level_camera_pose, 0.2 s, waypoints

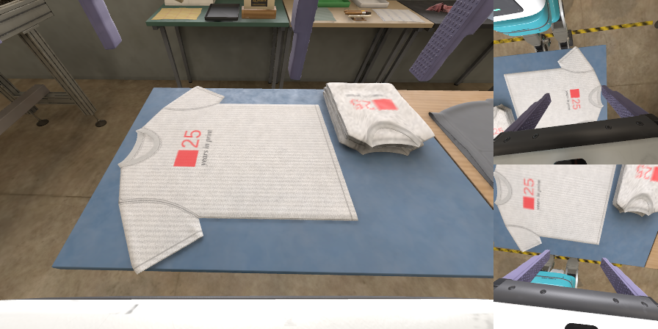R 123 98 210, 0 100 0, 100 0 -2, 128. L -222 79 239, 0 100 0, -100 0 -2, 128. Base. Head 0 53. Camera 484, 0 80 60, 100 0 0
R531525302500600500600500498128 L445520310500600500400500498128 B500500500 E500500

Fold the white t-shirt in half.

R533526304500600500600500493123 L443522311500600500400500493123
